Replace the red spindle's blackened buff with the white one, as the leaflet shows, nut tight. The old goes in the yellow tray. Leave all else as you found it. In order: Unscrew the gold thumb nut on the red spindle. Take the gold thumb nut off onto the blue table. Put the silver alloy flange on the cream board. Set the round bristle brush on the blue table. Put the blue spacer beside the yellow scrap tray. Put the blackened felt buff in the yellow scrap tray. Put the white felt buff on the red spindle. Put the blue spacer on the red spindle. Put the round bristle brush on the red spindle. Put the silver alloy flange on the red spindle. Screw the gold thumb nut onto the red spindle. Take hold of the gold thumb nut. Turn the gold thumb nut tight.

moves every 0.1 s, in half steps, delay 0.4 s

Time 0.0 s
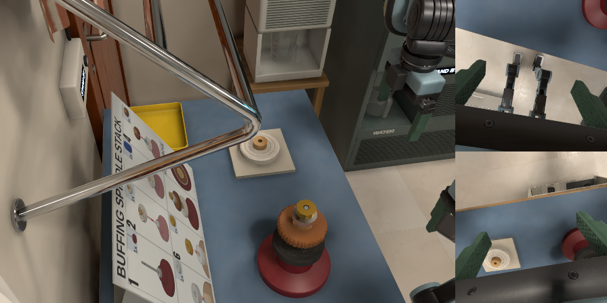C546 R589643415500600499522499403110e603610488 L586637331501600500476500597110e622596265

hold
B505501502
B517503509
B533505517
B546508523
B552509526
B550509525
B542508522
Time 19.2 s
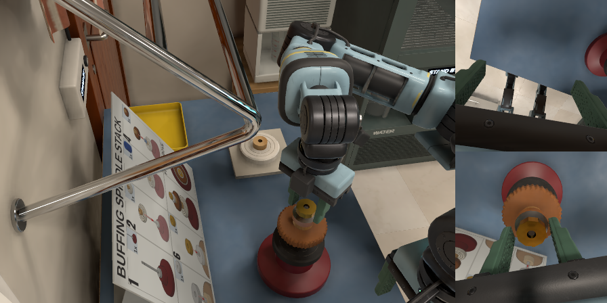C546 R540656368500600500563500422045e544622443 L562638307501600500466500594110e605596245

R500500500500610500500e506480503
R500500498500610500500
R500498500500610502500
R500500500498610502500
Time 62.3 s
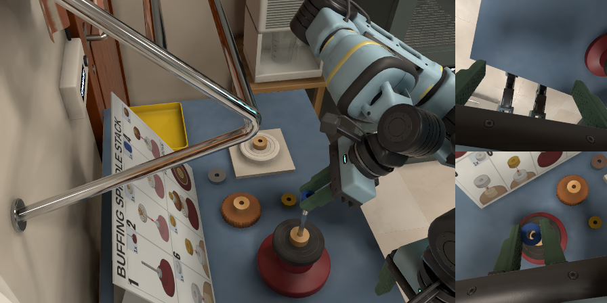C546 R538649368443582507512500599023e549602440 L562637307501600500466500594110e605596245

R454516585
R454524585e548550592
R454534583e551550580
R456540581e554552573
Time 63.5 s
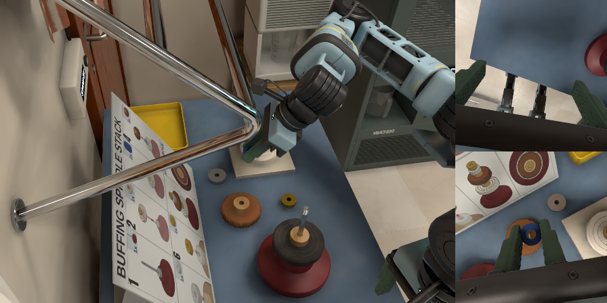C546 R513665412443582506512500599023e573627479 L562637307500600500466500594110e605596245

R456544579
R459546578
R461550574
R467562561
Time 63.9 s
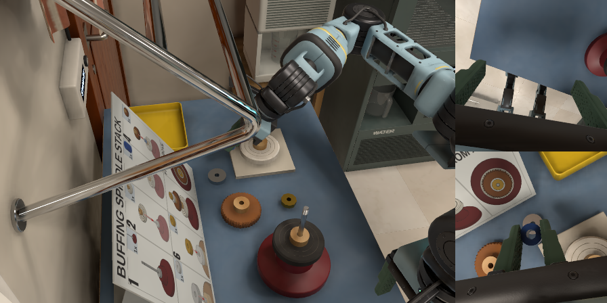C546 R504674429443582506512500599023e583634485 L562637307500600500466500594110e605596245

R477572542
R490564521
R498550504
R500538498
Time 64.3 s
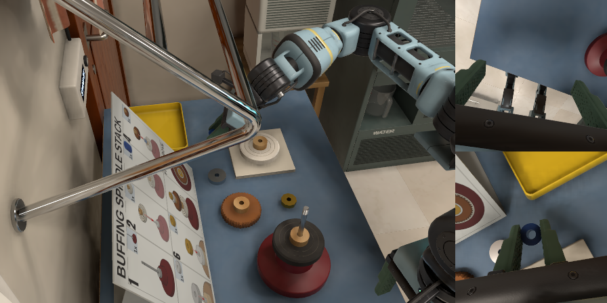C546 R494685446443582506512500599023e589636487 L562637307501600500466500594110e605596245

R500528498500500500522
R500516500
R500506500
hold
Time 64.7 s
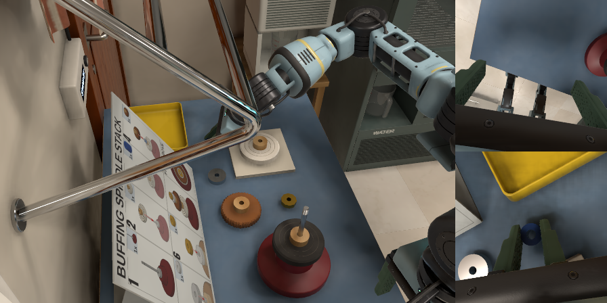C546 R492698450443582506512500599023e588637487 L562637307501600500466500594110e605596245

hold
hold
R500468500
R500434498500500500510
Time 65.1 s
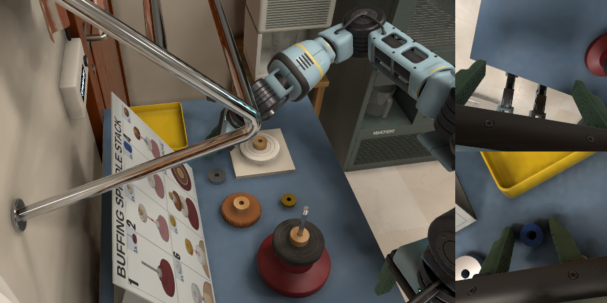C546 R492701449443582506512500599045e587637487 L562637307501600500466500594110e605596245

R508412487
R515408474
R526420453
R536436434
R542448420
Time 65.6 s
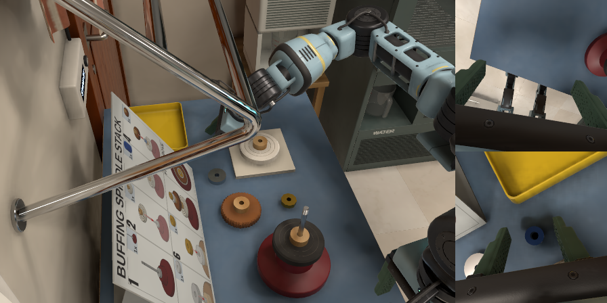C546 R492692449443582506512501599055e588637487 L562637307501600500466500594110e605596245

R544458417
R544462415
R546460417
R546460417
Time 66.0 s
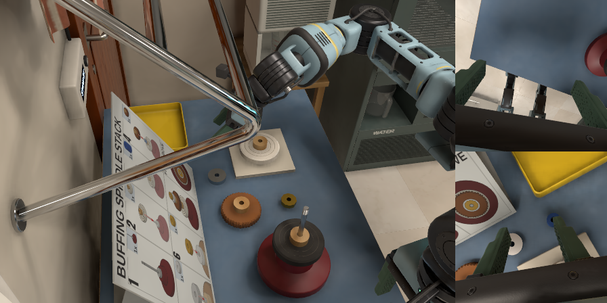C546 R499675438443582506512501599055e588635487 L562637307501600500466500594110e605596245

R544460415e446470465 Le500500500
R544460415
R546458417
R546462415
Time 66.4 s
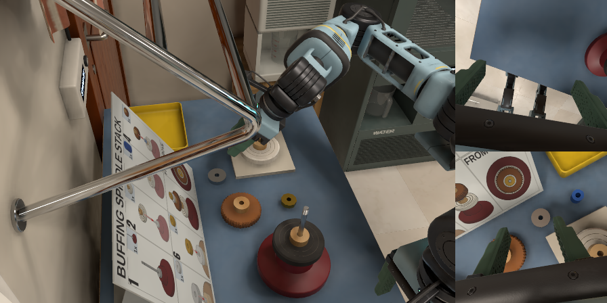C546 R509666420443582506512500599055e580633484 L562637307501600500466500594110e605596245

R546460415e437454434
R546462415e441448423
R546468415e445448419
R546478413e448452409
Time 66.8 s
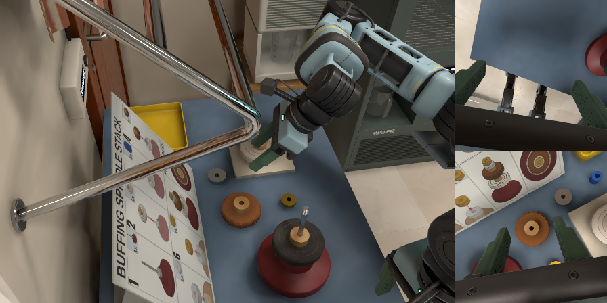C546 R520658401443582507512500599055e568626475 L562637307501600500466500594110e605596245

R546486413e455454404
R539494426e471452418
R531498445e487456438
R515500472
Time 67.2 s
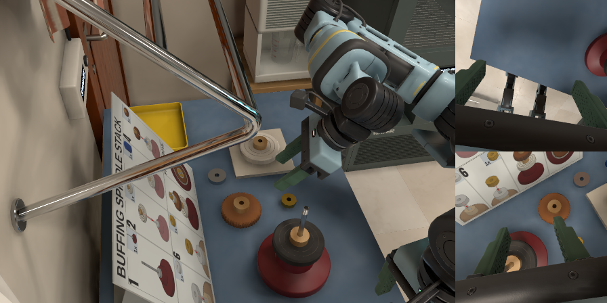C546 R530650383443582507512500599055e555615458 L562637307501600500466500594110e605596245

R505502491
hold
R500500500
R500504500
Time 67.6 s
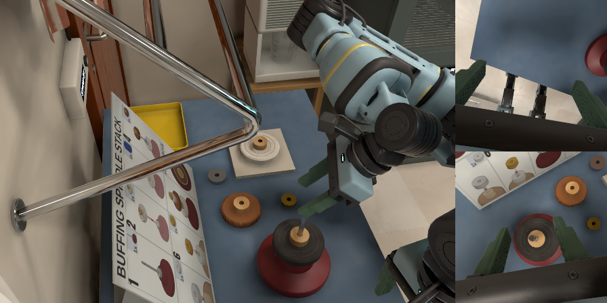C546 R538649368443582507512500599055e548605441 L562638306501600500466500594110e605596245

R500528500
R500556500500500502500
R500572500
R500576500
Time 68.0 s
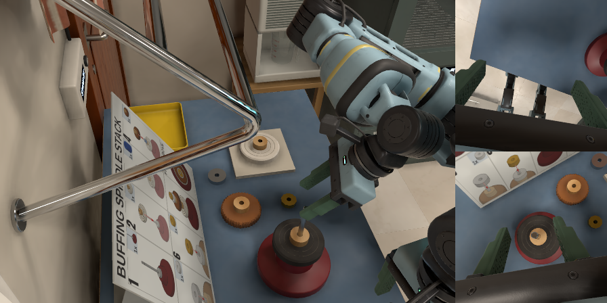C546 R539649368444582507512500599055e548605439 L562637307501600500466500594110e605596245

R500576500e487534494
R500574500e489530491
R500560500e489532493
R500542500e493524495
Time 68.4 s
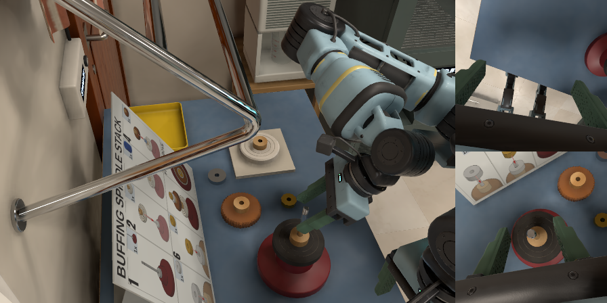C546 R538661368443582507512500599055e545610438 L562637307501600500466500594110e605596245

R500522500e496512500
hold
hold
R500500500500498500460
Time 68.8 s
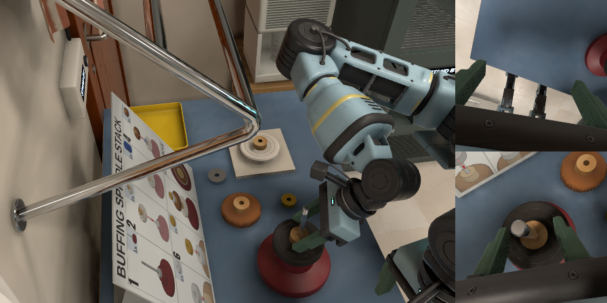C546 R538675368443582507512500599055e543617436 L562637307500600500466500594110e605596245

R500500500500498500460
R500500500500500500460
R500500500500500500466
hold
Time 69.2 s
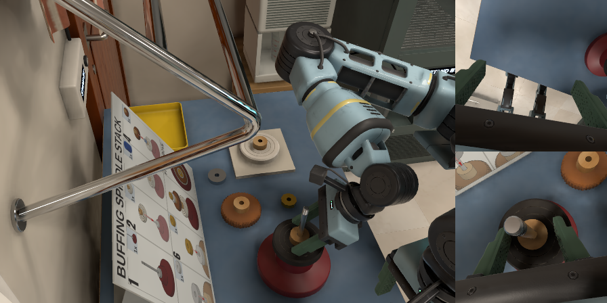C546 R538677368443582507512500599055e542619436 L562637307501600500466500594110e605596245

hold
R500470498
R500438498
R500418500
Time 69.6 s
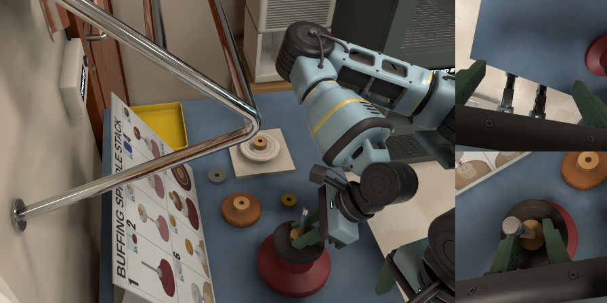C546 R538677368443582506511500599029e542619436 L562637307501600500466500594110e605596245

R500414500e519452510
R500412500e521448509
R500414500
R500424500
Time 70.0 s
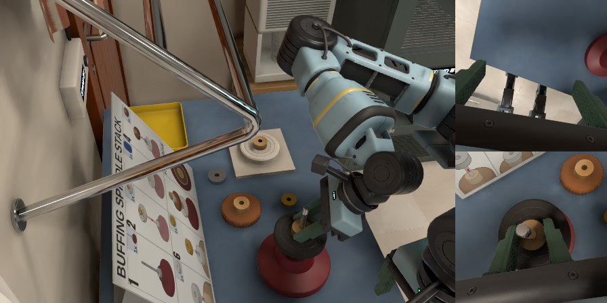C546 R538669368443582506511500599032e543616437 L562637307501600500466500594110e605596245

R500438500
R500464500
R500488500
hold
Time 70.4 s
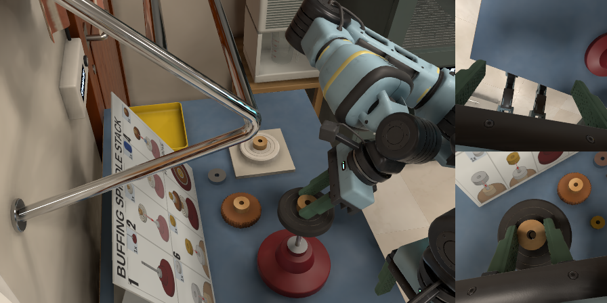C546 R539650368443582506511500599033e547606439 L562637306501600500466500594110e605596245

hold
R486500531500502500500
R472502565500504500500
R464502588e539534595
R459502596500504500500
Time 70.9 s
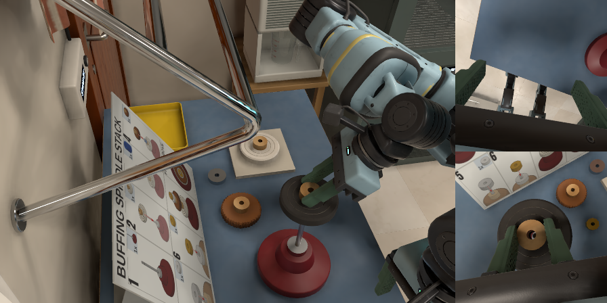C546 R539644368443582506511500599033e549603440 L562637307501600500466500594110e605596245

R455502595500504500500
R453506593500504500500
R447510590500504500500
R442514586502504500500
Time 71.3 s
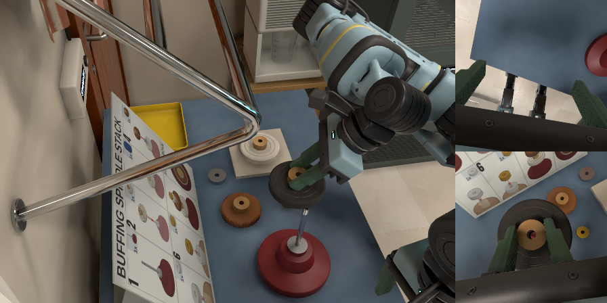C546 R533644380443582507513500599033e553608453 L562637307501600500466500594110e605596245

R436518581502504500500
R434520579500504500500
R432522579500504500500
R432522579500504500500
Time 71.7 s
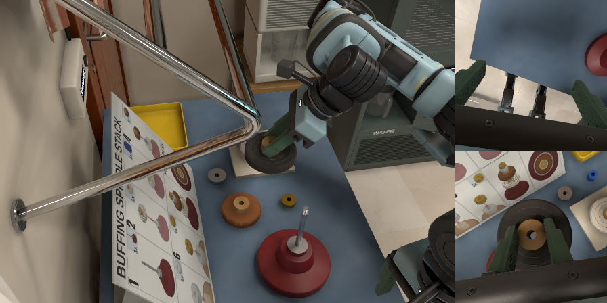C546 R522645400443582508515501599033e565618470 L562637306500600500466500594110e605596245

R433522577500504500500
R431522576500504502500
R431522576500504502500
R431522574500504502500e506502501
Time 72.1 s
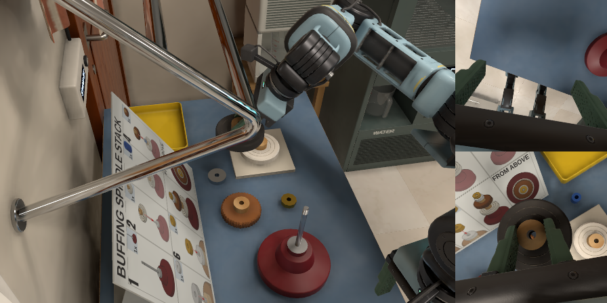C546 R508650418444582510518500598033e573626478 L562637306501600500466500594110e605596245

R427526570500504500500e495496493
R424528566500504500500
R419532557500504502500
R418534551500504502500
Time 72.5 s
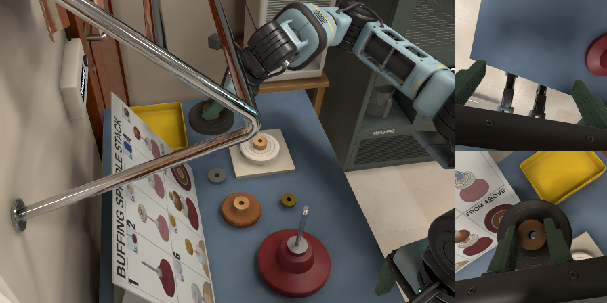C546 R492655435444582512521500598033e577630481 L562637306501600500466500594110e605596245

R416538549
R416542545502504502500
R427556538
R442568530500504502500
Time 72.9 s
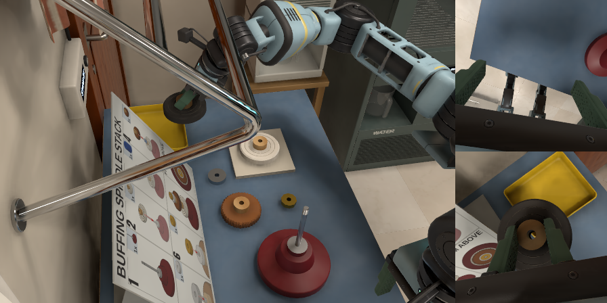C546 R476661450445582513524500597033e574629479 L562637306500600500466500594110e605596245

R468568516
R488558501500502500500e487508488
R499532494
R499508494
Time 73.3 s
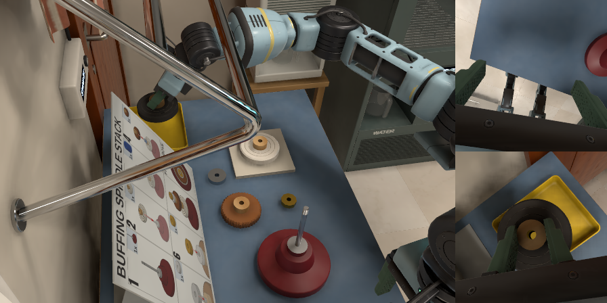C546 R459671460445582515527500596033e564630472 L562637306500600500466500594110e605596245

hold
hold
R504520502
R509540507
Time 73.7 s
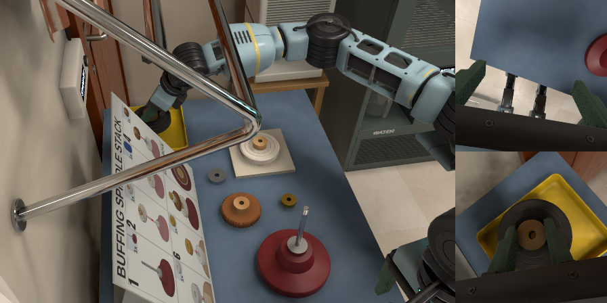C546 R455683462445582516528500596033e561632469 L562637307501600500466500594110e605596245

R509544509
R505536507
R504530502
R502526502500500502523
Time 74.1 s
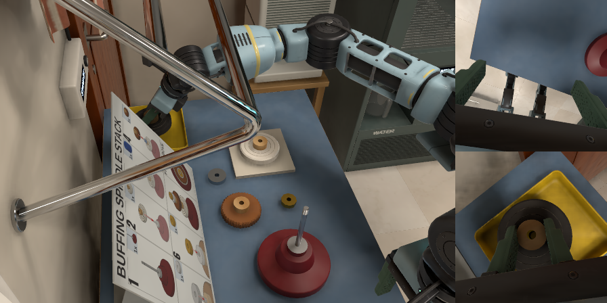C546 R455686463446582516528500596033e561633469 L562637306501600500466500594110e605596245

R500514500
hold
hold
R500502500
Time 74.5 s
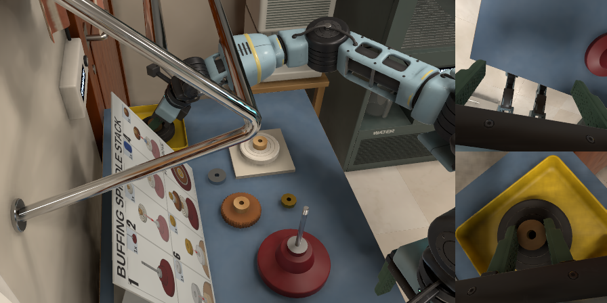C546 R456694464445582516528500596033e562635470 L562637307501600500466500594110e605596245

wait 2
R500472500
R506444499500500498540
R535444490500498500540
R567462482500494500540
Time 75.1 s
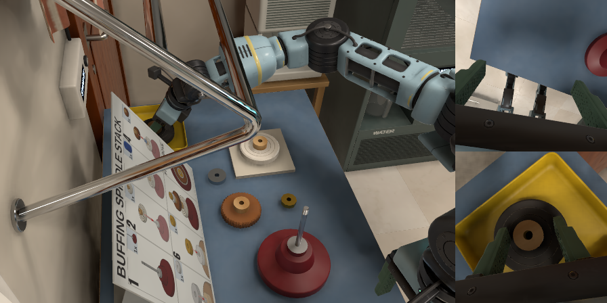C546 R456695464445582516528500596056e562636470 L562637306501600500466500594110e605596245

R585480478500490500537
R592494474498490500500
R596502473498490500500
R596502473500488498500
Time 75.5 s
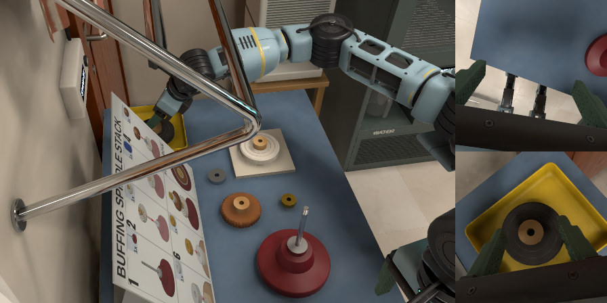C546 R459687463445582516528500596073e565634473 L562638306501600500466500594110e605596245

R596500473500488498500
R596500473498490500500
R596502473498490500500e576518525 Le500500500
R596502473500488498500
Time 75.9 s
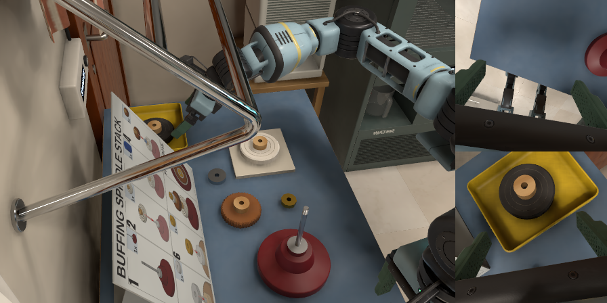C546 R476684459444582512522500598110e581635484 L562637307501600500466500594110e605596245

R594502473500488498500
R594502475500490498500
R583500476498490500500
R567502480498492500500e556512503
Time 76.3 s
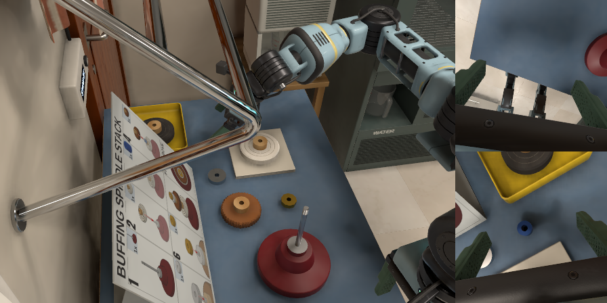C546 R500684453443582507513500599110e597637490 L562637306501600500466500594110e605596245

R538502488e534514502
R513502495e508508499
Re500500500
hold
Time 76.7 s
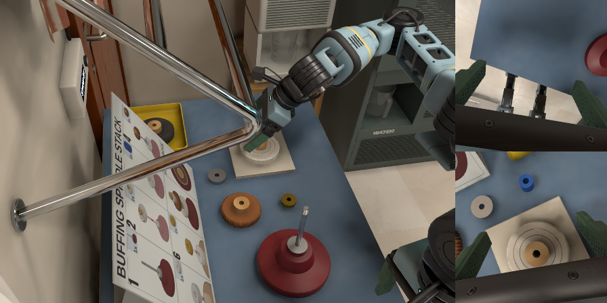C546 R519684447442582503505500600110e613640493 L562637306501600500466500594110e605596245

R500502500
R500520504
R497538506
R498546504
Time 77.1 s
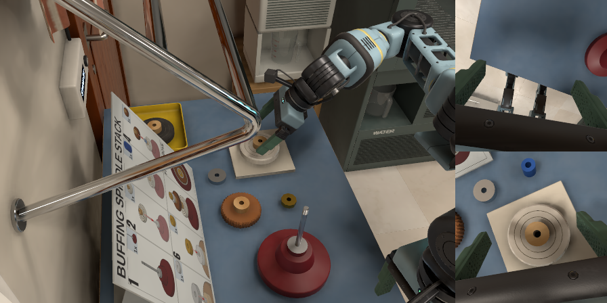C546 R524684446442582502503500600110e617642493 L562638306501600500466500594110e605596245

R498544502
R500538502
R500532500
R500520500
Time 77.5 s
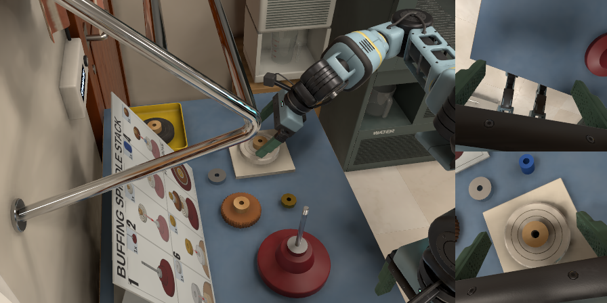C546 R524688447443582502503500600110e617641493 L562637306501600500466500594110e605596245

hold
hold
R502500500500500500482
hold
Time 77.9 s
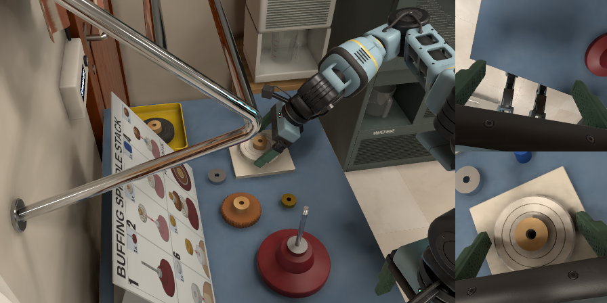C546 R524697447443582502503500600110e616641493 L562637307501600500466500594110e605596245

R500500500
hold
hold
hold
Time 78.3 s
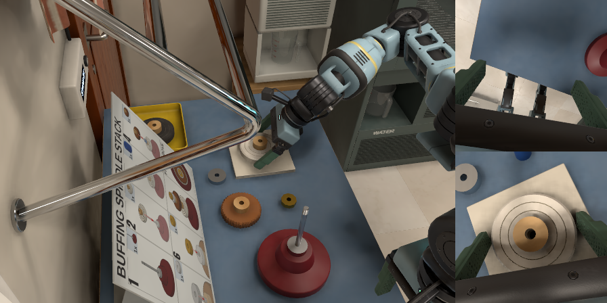C546 R524698447443582501503500600106e616640493 L562637306501600500466500594110e605596245

hold
R500470500e504508498
R498436498
R497414490500502500500
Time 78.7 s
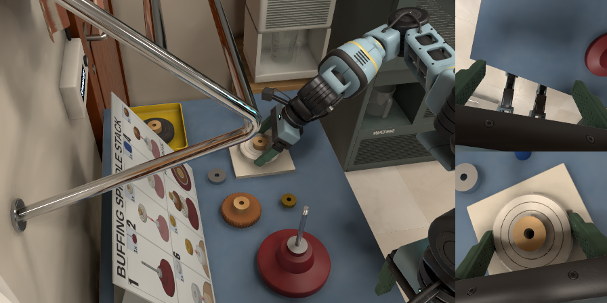C546 R524698447443582501503500600093e616640493 L562637306501600500466500594110e605596245

R494408479
R487414460500502500500
R481422441500502500500
R478434427
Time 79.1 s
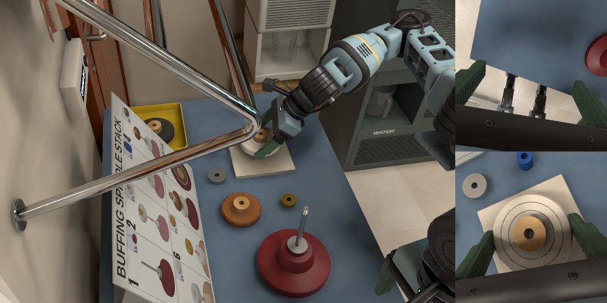C546 R524691447442582501503501600092e617641493 L562638307501600500466500594110e605596245

R481442419500504500500
R488448414
R496452411500502500500
R504458410500502500500
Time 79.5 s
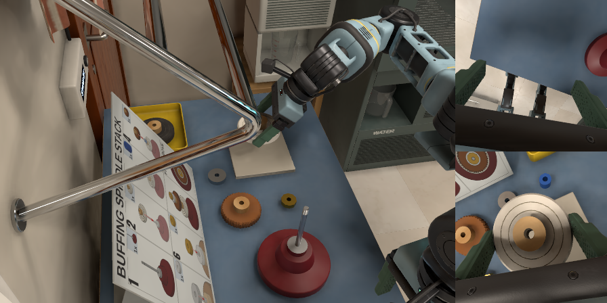C546 R521671436443582502505501600092e607639492 L562637307501600500466500594110e605596245

R511462409e410460445
R513464407500502500500e412456439
R515464407e416452428
R519466408500502500500e422452423
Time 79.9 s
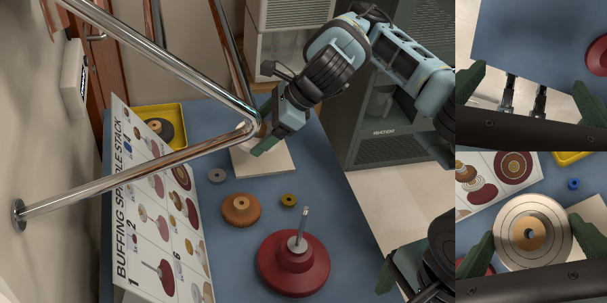C546 R520660418443582504507501600092e585633486 L562637307501600500466500594110e605596245

R523468408500502500500e429452415
R533478409500502500500e438454412
R542484412500502500500e446456409
R547492421500502500500e462448415
